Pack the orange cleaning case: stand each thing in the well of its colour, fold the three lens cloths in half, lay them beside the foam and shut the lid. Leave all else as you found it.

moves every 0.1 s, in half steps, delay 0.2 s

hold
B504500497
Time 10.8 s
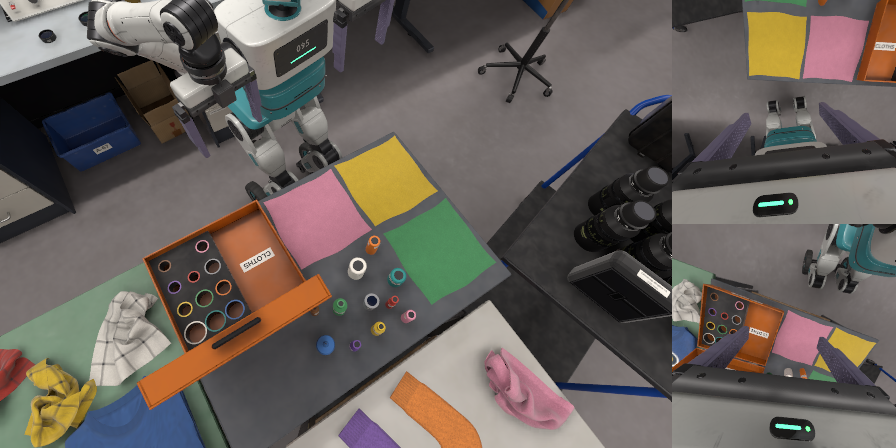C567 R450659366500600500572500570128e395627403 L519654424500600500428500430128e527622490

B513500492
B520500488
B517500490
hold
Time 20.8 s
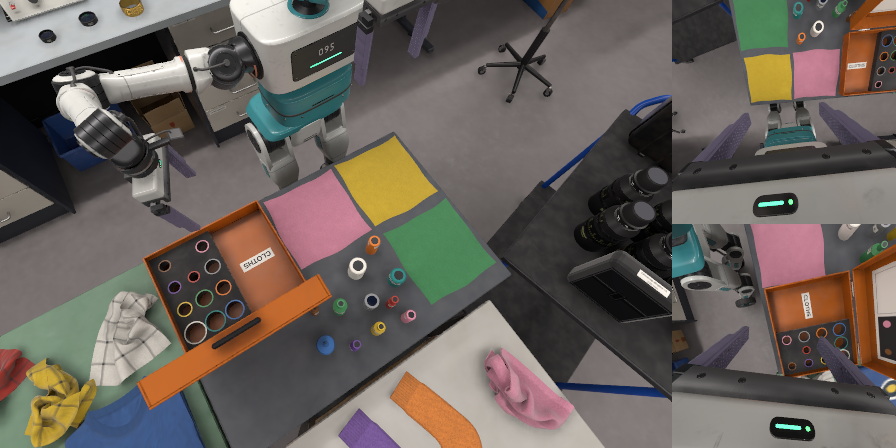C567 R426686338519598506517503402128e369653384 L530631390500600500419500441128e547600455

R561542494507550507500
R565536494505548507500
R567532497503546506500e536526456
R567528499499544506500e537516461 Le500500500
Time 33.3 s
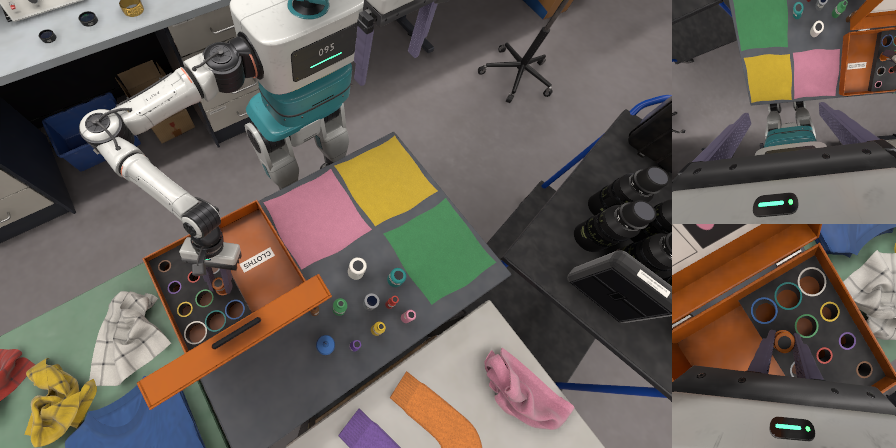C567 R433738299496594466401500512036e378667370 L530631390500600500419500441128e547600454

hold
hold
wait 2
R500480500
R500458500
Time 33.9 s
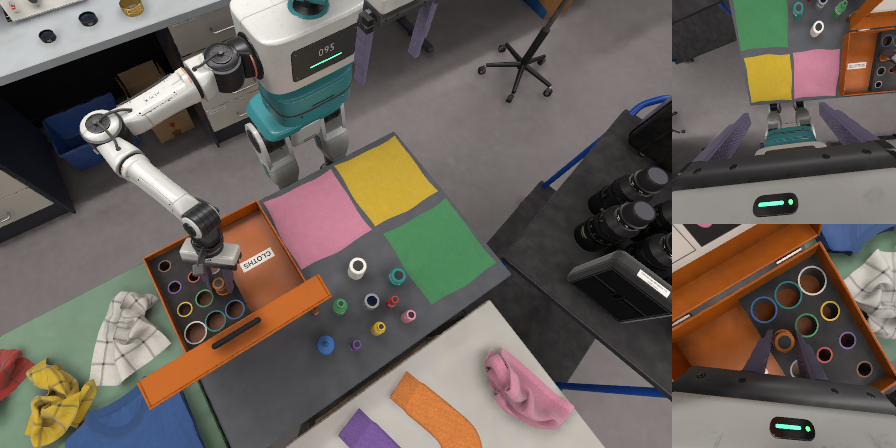C567 R433738299496594466401500512040e378667370 L530631390500600500419500441128e547600454

R500440500
R504432501
R519428509500494500500
R538432517500488500503
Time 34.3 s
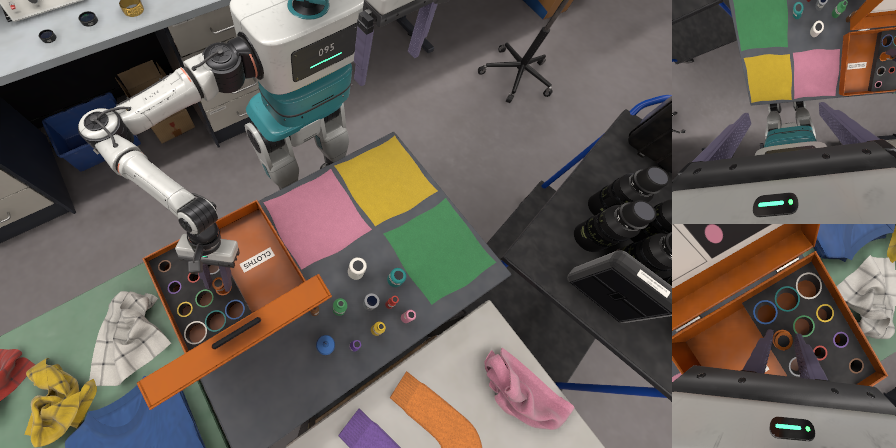C567 R433728299496594466401500512040e378666370 L530631390500600500419500441128e547600454

R563454530498482500500
R580478539498476500505e521490479 Le500498500
R587490544498474500500
R589492544498474500503
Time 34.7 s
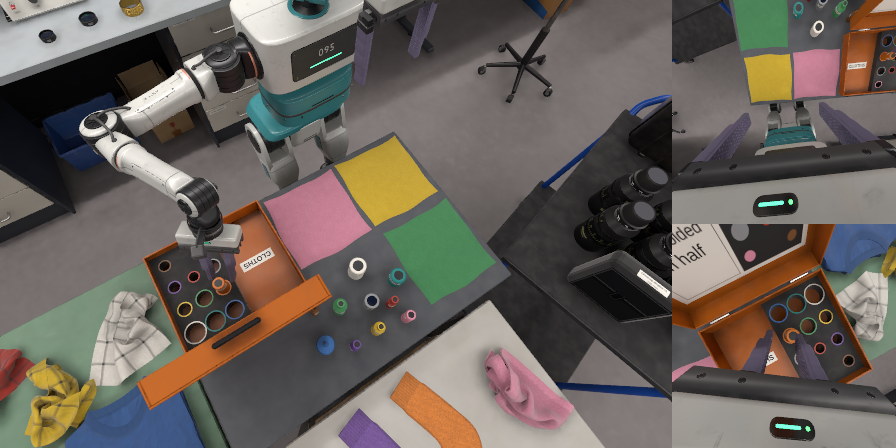C567 R441716303499594465400500503043e380666368 L530631390500600500419500441128e547600454

R589494544500472500500
R589494544498472498500
R589494544498474498500
R589492544498474500504
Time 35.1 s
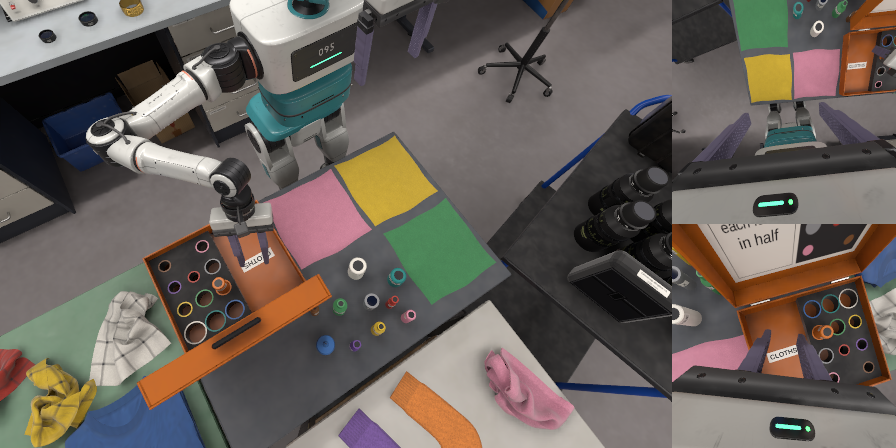C567 R463714314507593464402500480048e389664360 L530631390500600500419500441128e547600454

R589492542498472500500
R590494538498472498500e558492469
R593496526500472498500e562488470
R595500510498472498503
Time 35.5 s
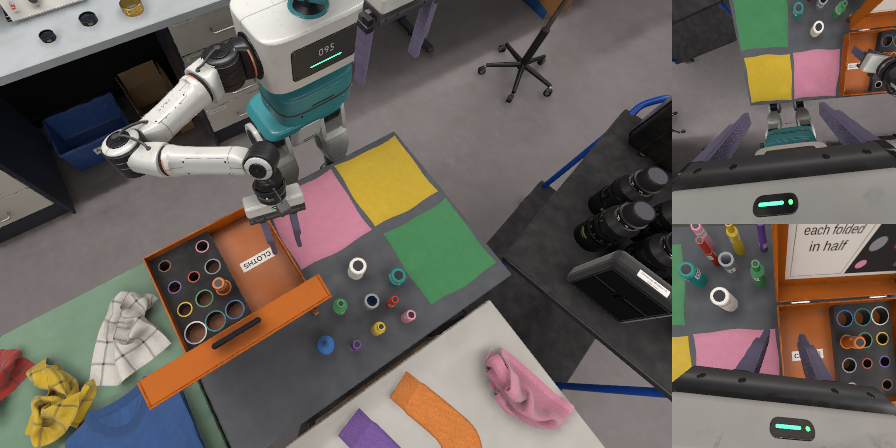C567 R483712323515592465408500461052e400663353 L530631390500600500419500441128e547600454

R594504488498474498500
R589508467498476498500
R579510448498480498500
R571514437498482498500
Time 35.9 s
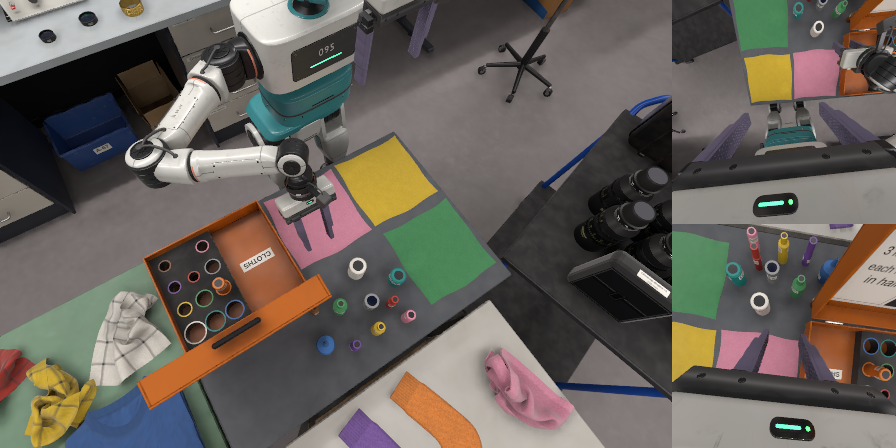C567 R501712324521592467417500445055e412662348 L530631390500600500419500441128e547600454

R566514430496484497500
R564514428496486497500
R562514427496486497500
R560516429496486497500
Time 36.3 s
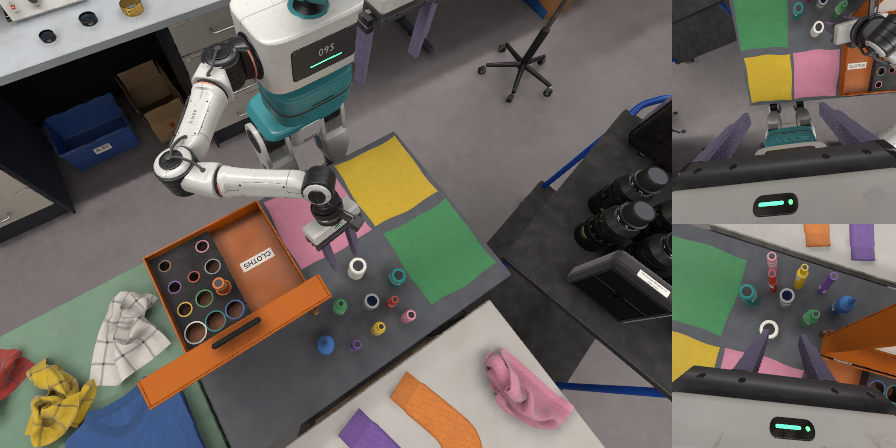C567 R517715311527592470425500433055e426664345 L530631390500600500419500441128e547600455

R548528442498490498500
R534540458498494498500
R520542472
R510536485
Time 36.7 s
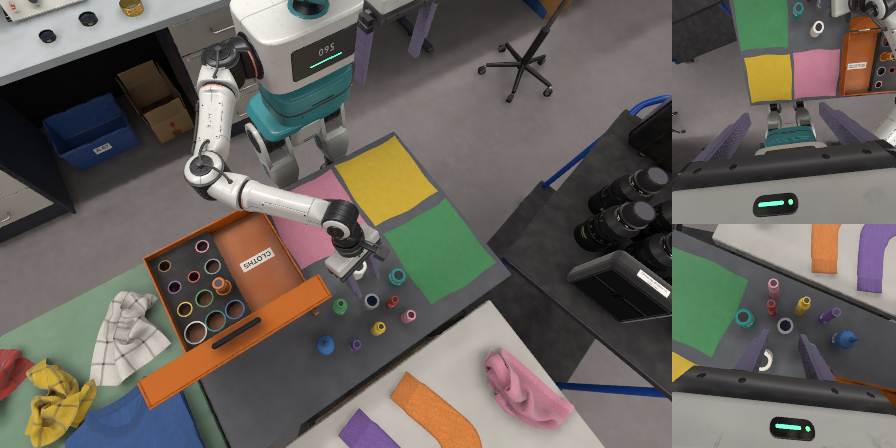C567 R530719297530591472432500426055e440666344 L530631390500600500419500441128e547600455

R503522494
hold
hold
hold
